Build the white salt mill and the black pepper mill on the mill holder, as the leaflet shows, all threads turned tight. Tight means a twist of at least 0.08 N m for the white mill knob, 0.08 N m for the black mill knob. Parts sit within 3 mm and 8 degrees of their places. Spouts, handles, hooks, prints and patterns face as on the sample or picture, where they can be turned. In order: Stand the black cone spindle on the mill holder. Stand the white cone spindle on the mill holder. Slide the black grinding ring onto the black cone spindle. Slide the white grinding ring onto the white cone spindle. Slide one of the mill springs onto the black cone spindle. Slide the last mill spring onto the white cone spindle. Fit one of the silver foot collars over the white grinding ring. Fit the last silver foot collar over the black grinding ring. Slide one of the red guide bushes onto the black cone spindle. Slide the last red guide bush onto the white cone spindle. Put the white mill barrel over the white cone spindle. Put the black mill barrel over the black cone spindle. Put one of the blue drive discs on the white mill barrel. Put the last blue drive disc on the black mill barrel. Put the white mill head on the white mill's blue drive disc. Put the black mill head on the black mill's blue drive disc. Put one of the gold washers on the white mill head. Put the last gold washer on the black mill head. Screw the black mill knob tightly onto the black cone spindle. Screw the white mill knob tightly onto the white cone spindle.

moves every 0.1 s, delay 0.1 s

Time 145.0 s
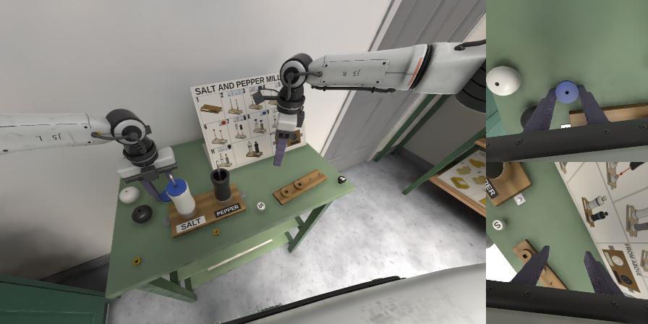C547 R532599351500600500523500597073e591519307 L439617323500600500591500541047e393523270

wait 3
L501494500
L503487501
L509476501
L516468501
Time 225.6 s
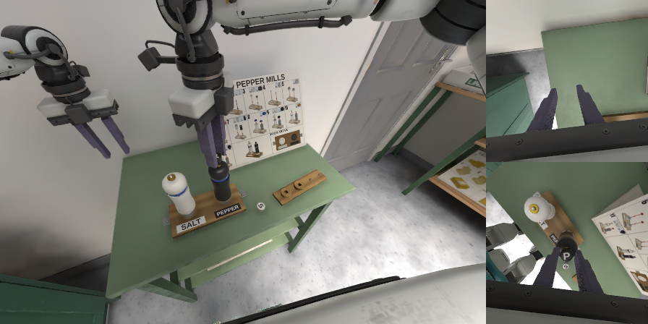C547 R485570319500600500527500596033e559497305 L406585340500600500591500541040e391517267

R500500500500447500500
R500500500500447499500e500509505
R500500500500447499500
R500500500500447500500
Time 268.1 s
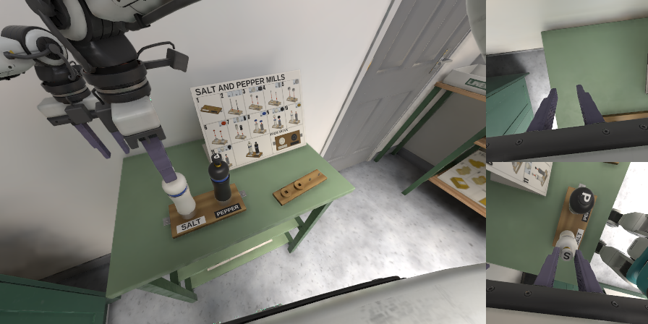C547 R460570308500600500552500414032e531486288 L406586340500600500591500541040e391518267

R500501500500447500500e504509511
R500500500500447500500
R500500500500446500500
R500500500500446500500
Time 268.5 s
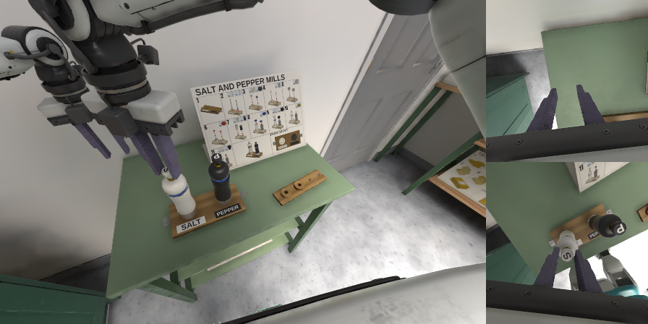C547 R460570308500600500599500486032e533490293 L406586340500600500591500541040e391518267

R500500500500447500500
R500500500500447500500
R500500500500446500500
R500500500500446500500
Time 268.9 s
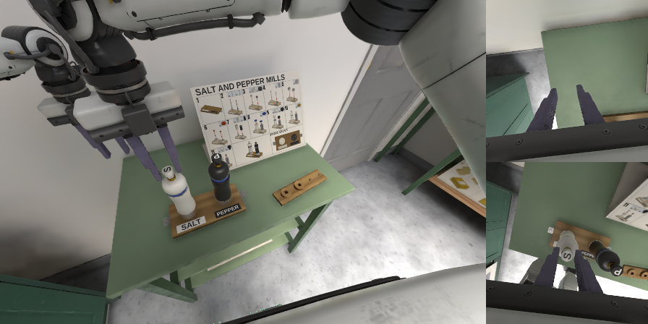C547 R460570308500600500584500554032e534496298 L406586340500600500591500541040e391518267

R500501500500447500500e502509506
R500501500500447500500
R500500500500447500500
R500500500499446500500
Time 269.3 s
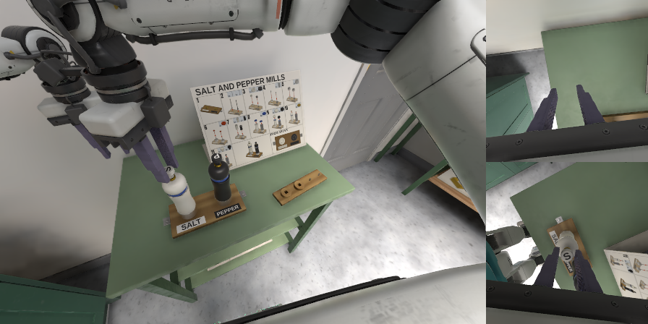C547 R460570308500600500507500600032e535501301 L406586340500600500591500541040e391518267

R500500500500446500500
R500500500500447500500
R500500500500447500500
R500500500500446500500e499507503
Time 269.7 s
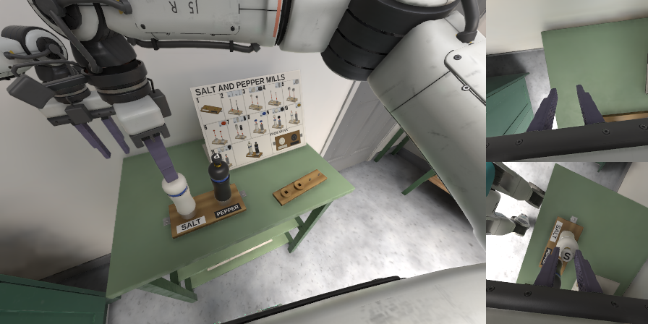C547 R460570308500600500432500573032e535506304 L406586340500600500591500541040e391518267

R500500500500446500500
R500500500500447500500
R500500500500447500500
R500500500500446500500
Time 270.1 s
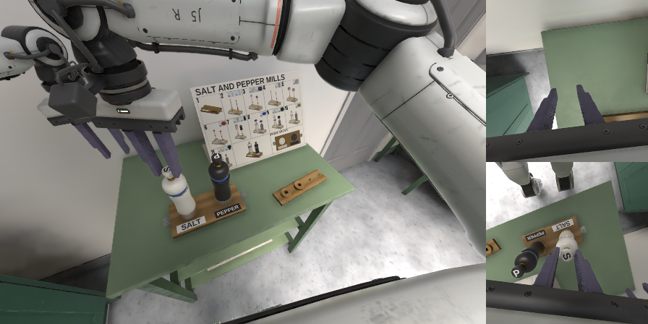C547 R460570308500600500400500500032e535510306 L406586340500600500591500541040e391518267

R500501500500446499500
R500500500500448500500
R500500500500457500500
R500500500500468500500
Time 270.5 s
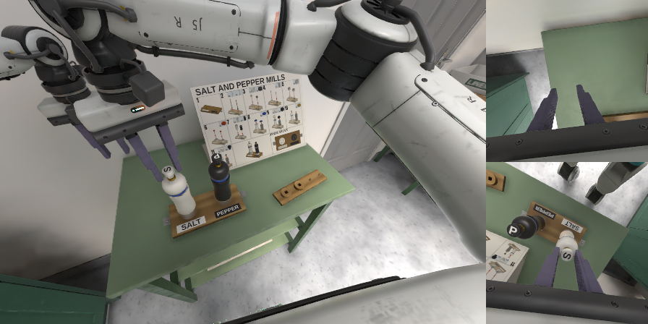C547 R460570308500600500424500435032e534514307 L406586340500600500591500541040e391518267

R500500500500482500500
hold
hold
R500500500501500500486
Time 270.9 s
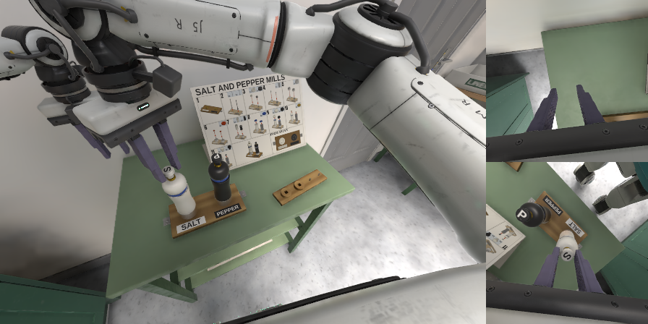C547 R460570308500600500448500415032e534515307 L406586340500600500591500541040e391518267

hold
hold
hold
hold
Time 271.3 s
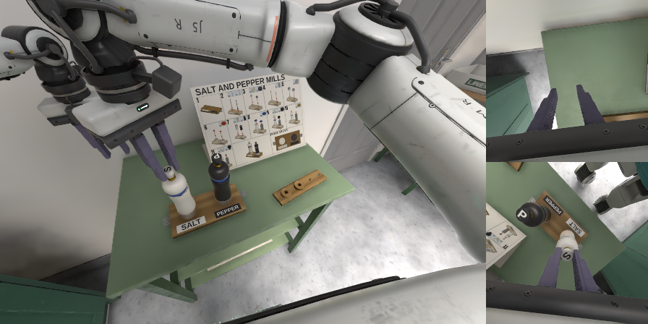C547 R460570308500600501448500415024e534514307 L406586340500600500591500541040e391518267

hold
R500500499499500500494
hold
R500500500500500500500
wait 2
R500500500500513500500e500494498
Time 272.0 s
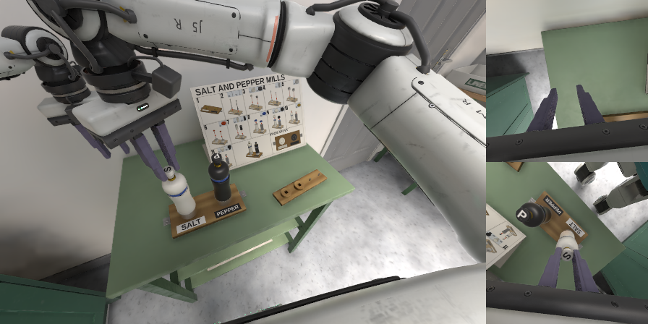C547 R460570308500600500448500415023e534515307 L406586340500600500591500541040e391518267

R500500500500527500500
R499500500500539500500
R500500500500549500500
R500500500500553500500
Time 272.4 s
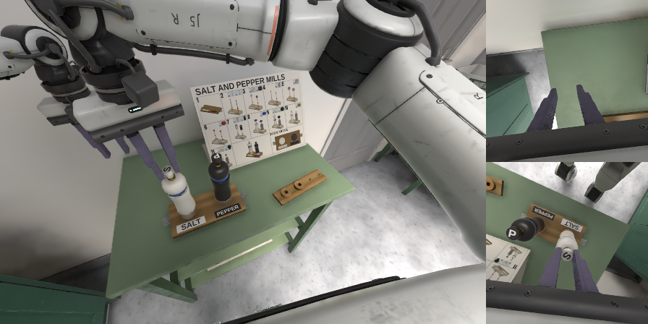C547 R460570308501600500415501448023e534512306 L406585340500600500591500541040e391517267

R500500500500553501500
R500500500500553501500
R500500500500554500500
R499500500500554500500e501490496
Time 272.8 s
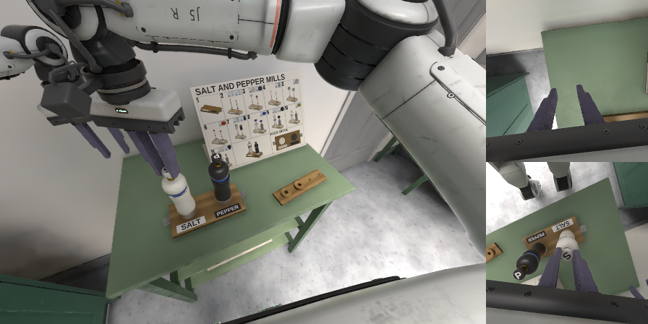C547 R460570308500600500403500526023e535509306 L406585340500600500591500541040e391517267

R499500500500554500500
R500500500500554501500
R500500500500553501500
R500500500500553500500
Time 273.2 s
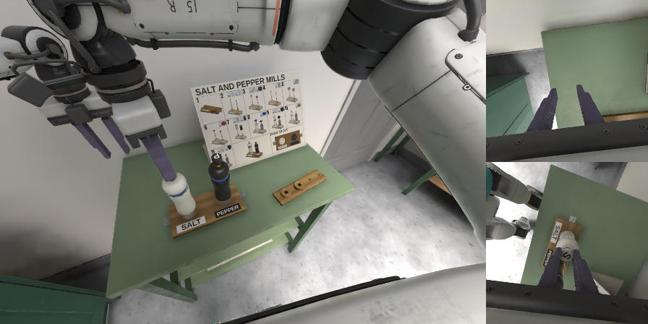C547 R460570308500600500454500589023e535505304 L406586340500600500591500541040e391518267

R500500500500554500500e499487493
R500500500501554500500
R500500500500553500500
R500500500500553500500
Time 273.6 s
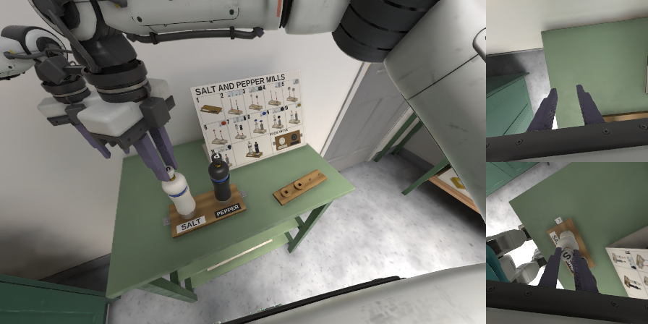C547 R460570308500600500524500597023e535500301 L406586340500600500591500541040e391518267

R500500500500554500500
R500500500500554500500
R500500500500553500500e496487490
R500500500500553499500
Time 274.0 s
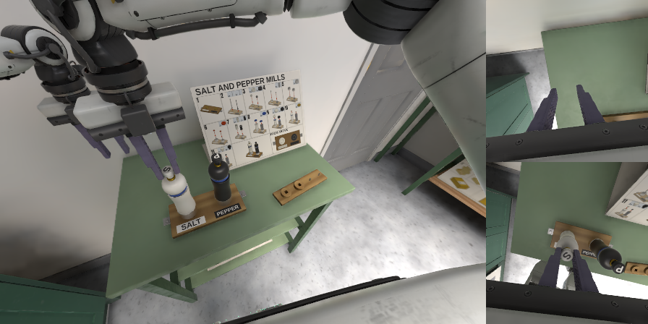C547 R460570308499600500592501540023e534496298 L406586340500600500591500541040e391517267

R500500500500554500500
R500501500500554500500
R500501500500553500500
R500500500500553500500
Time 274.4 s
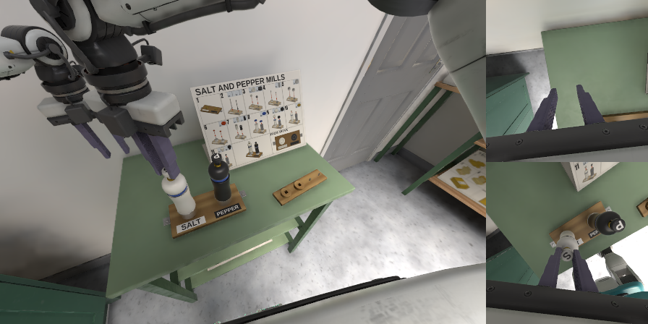C547 R460570308500600500592500460023e533490294 L406586340500600500591500541040e391518267

R500500500500552499500e493488485
R500500500500544500500
R500500500500532500500
R500500500500517500500
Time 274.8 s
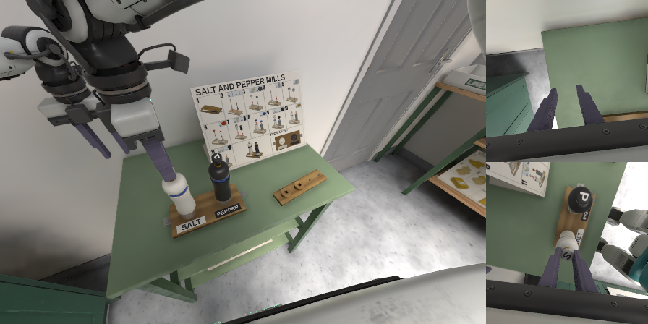C547 R460570308500600500543501410023e531486288 L406586340500600500591500541040e391518267

hold
hold
R500500500500500500510
R500500500500500500509
hold
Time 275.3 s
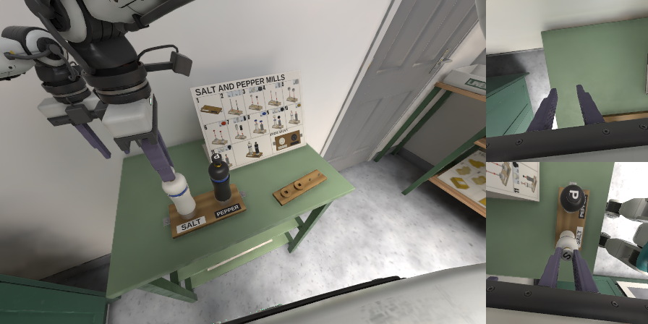C547 R460570308500600500534500406023e530485287 L406586340500600500591500541040e391518267

hold
R500500500500498500500
R500500500500488500500
R500500500500475500500
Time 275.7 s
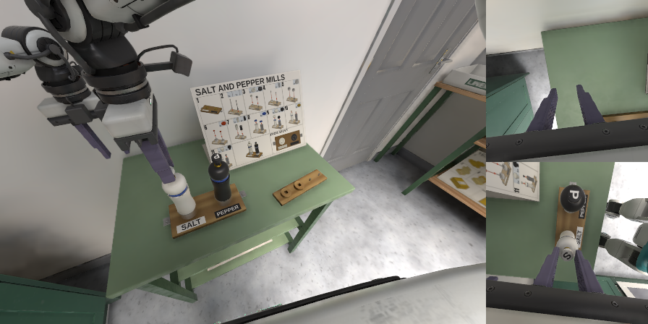C547 R460570308500600500535500406033e530485287 L406586340500600500591500541040e391518267

R500501500500462500500
R500500500500452500500
R500500500500448500500
R500500500500448500500
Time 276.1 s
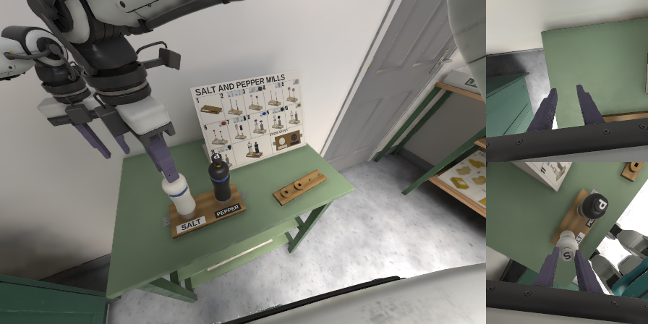C547 R460570308500600500579500439032e532488291 L406586340500600500591500541040e391518267

R500500500500448500500
R500500500500447500500
R500500500500447500500e502510508
R500500500500447500500
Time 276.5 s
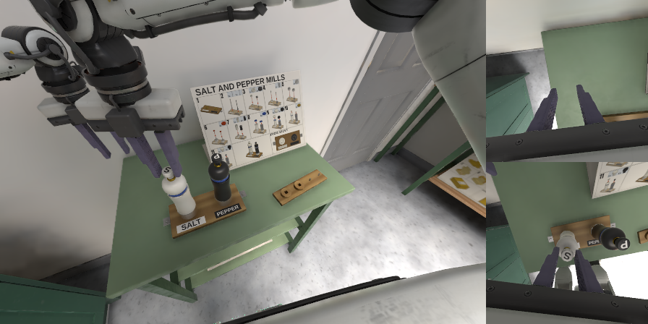C547 R460570308500600500599500514032e534494297 L406586340500600500591500541040e391518267

R500500500500448500500
R500500500500448500500
R500501500500447500500
R500501500500447500500
